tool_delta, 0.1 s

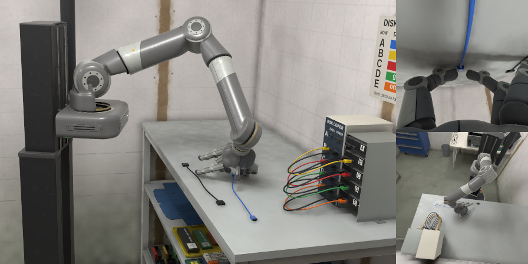R 156 598 1697, -5 73 69, -99 -12 6, 16, tips 0 -21 158, 30 124 157, 0 19 160, -30 123 159. Base. Camera 613, 1 26 97, 100 -5 0

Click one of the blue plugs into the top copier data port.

R503499503500500500499t500500500i500500500m500500500r500502498
